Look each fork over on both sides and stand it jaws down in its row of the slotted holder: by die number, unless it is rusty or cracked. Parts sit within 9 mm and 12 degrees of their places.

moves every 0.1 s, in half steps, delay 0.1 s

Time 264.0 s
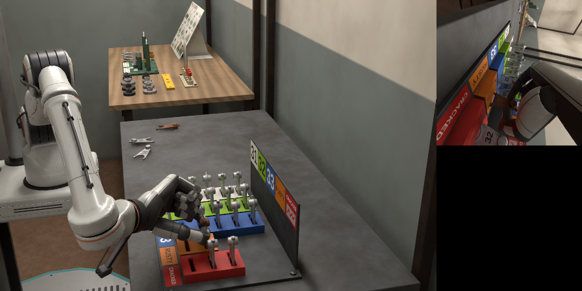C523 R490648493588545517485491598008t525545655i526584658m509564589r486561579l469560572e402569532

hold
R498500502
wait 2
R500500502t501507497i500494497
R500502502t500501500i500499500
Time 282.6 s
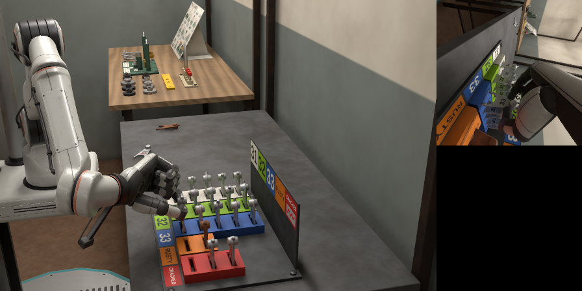C523 R477643510586548520481494598008t525545654i526584656m509564589r486561580l469559572e395553544

R498510502
R498510500
R500508500
R500508502
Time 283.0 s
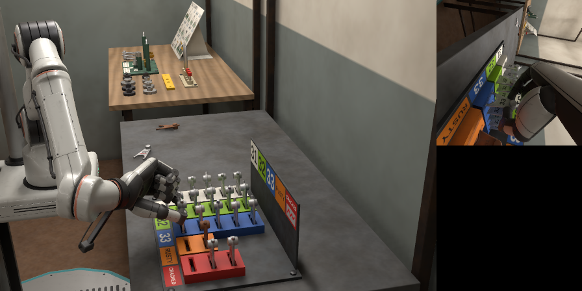C523 R476646510586548520481494598008t525545654i526584656m509564589r486561580l469559572e396554543

R498508502
R498508502
R500506500
R500504502
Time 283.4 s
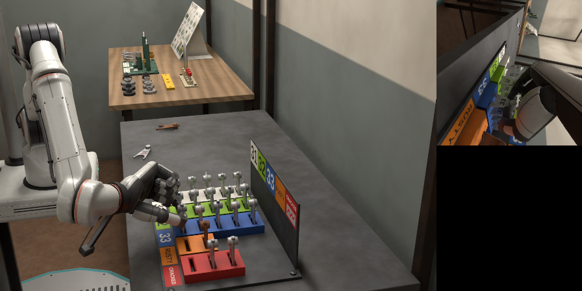C523 R476648510586548520481494598008t525545654i526584656m509564589r486561580l469559572e396555542

hold
hold
hold
R498500500t501506498i501494498
Rt500501500i500499500
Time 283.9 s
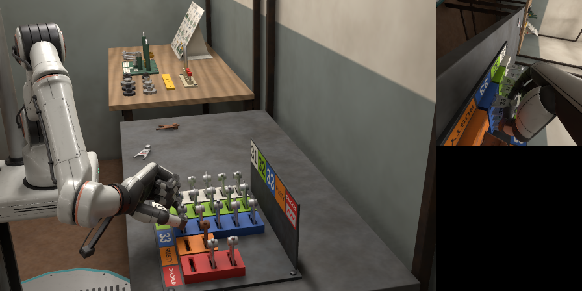C523 R477649510586548520481494598008t525545654i526584656m509564589r486561580l469559572e396555542

R500500502t500499500i500501500
Rt500498500i500501499
Rt500498500i500501499
Rt501497500i500502500
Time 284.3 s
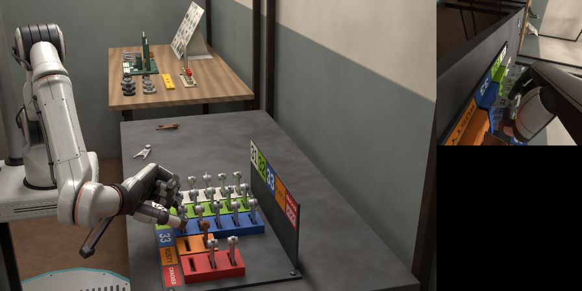C523 R477649510586548520481494598010t525543655i526586657m509564589r486561580l469559572e396556542

Rt500496500i499504500
R498496502t500497500
R492490500t500500499
R485484499t500501500m500499502r500499501l500499501
